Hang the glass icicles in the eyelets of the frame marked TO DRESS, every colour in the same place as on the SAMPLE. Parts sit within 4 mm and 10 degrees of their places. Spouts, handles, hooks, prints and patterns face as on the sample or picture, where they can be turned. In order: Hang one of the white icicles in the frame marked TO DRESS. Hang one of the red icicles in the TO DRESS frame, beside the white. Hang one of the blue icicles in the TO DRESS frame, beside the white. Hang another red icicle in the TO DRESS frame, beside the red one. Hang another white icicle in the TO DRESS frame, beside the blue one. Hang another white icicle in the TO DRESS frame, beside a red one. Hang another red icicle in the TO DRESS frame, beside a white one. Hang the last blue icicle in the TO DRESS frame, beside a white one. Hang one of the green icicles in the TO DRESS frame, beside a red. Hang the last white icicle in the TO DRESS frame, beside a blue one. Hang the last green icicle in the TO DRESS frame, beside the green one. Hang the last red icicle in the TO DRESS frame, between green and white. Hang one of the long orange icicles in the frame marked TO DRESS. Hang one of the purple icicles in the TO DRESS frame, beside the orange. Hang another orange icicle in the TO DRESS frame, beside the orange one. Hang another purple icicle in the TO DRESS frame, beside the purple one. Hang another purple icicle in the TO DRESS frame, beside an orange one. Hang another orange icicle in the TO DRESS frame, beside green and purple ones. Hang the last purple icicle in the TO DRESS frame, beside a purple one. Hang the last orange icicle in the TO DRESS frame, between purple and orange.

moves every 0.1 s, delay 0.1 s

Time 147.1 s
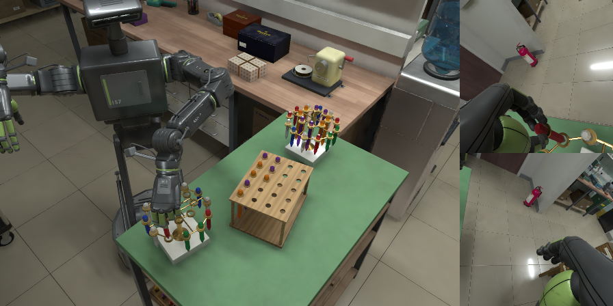C543 R352664446500600500525500403096t515488623i521606624m504606625r487607622l472604602e287656495 L456707403500600500507500600009t514466625i525441626m506442625r490459560l479460554e493655497

L502524502
L503528502e501512497
L503527502e500510497
L502522502
L501515502
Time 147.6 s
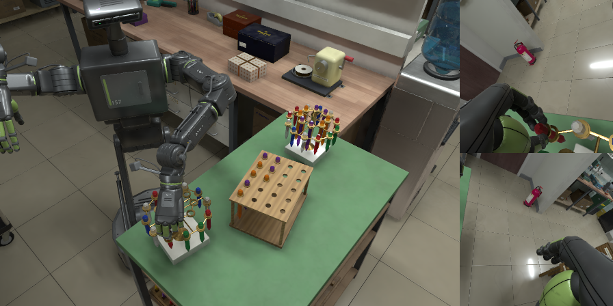C543 R353664446500600500525500403096t515488623i521606624m504606625r487607622l472604602e287656495 L457721404500600500507500600009t514466625i525441626m506442625r490459560l479460554e494661496

L501508502t502494499i499505499m500501500r500499499l500500499
L501503502t501498500i500502500l500500499
Lt500501500i500499500m500499500r500500501l500500501
Lt500503500i500497500m500497500r500501501l500500501
Lt500505499i500495499m500495499
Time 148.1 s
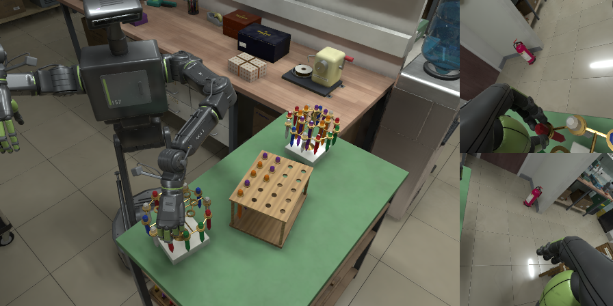C543 R353664446500600500525500403096t515488623i521606624m504606625r487607622l472604602e287656495 L457725404500600500507500600012t514467625i525440626m506441626r490459560l478460554e495663496

Lt500506499i499493499m500493499r500500502l500500502
Lt500504500i499496500m500495500r500500503
Li499498500r500499503
Lt501500500r500500502l500500502
Lr500500502
Lm500501500r500500502
